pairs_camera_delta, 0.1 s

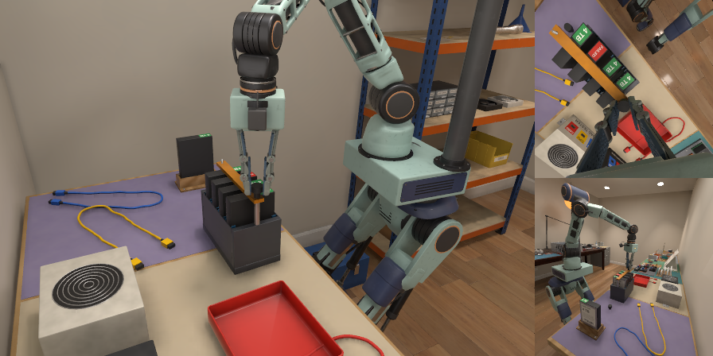R -20 10 794, -2 89 45, 100 2 1, 23. Base. Camera 569, 1 -90 -44

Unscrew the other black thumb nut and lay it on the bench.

position x=+0 y=+0 z=-1 rotation rx=+0.7 ry=-25.8 rz=-13.2 grip=-23 | base forward=+0 left=+0 turn_left=+0.0
